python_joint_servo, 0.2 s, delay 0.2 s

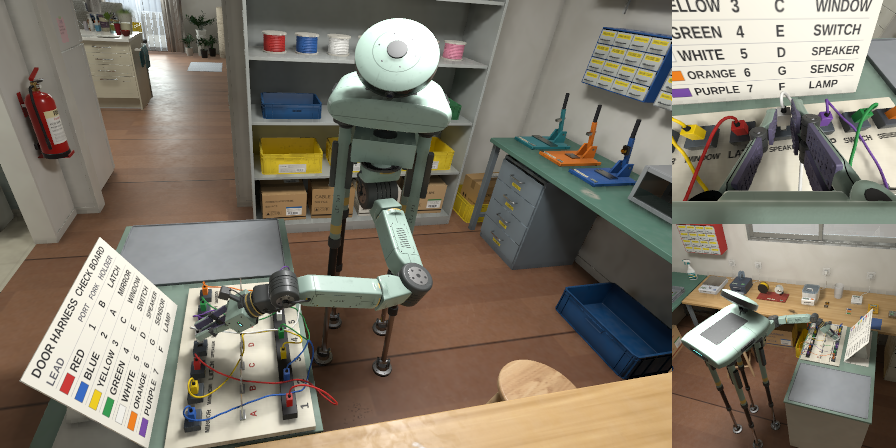R joints -26 72 79 98 96 49 12, 753 -389 91, 16 -80 -58, -98 -22 3, 17. Torso joints 615. Base. Camera 1381 -20 861, -84 -8 -54, -14 99 7
arm.servo_j([-0.460, 1.254, 1.386, 1.708, 1.668, 0.856, 0.205])
arm.gripper.move(0.017)
torso.move(0.615)
base.move(0.000, 0.000, 0.000)

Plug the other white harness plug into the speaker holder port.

arm.servo_j([-0.503, 1.182, 1.425, 1.762, 1.781, 0.753, 0.148])
arm.gripper.move(0.000)
